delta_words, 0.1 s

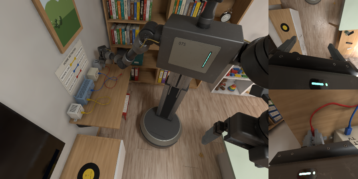R -331 921 1049, -11 99 1, -12 0 -99, 10. L 239 333 71, 0 100 0, 91 0 -42, 110. Base. Camera 969, 0 79 62, 100 0 0

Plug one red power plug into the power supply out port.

R left 4 away 9 tipaway 0 close 10 L right 0 B500500500
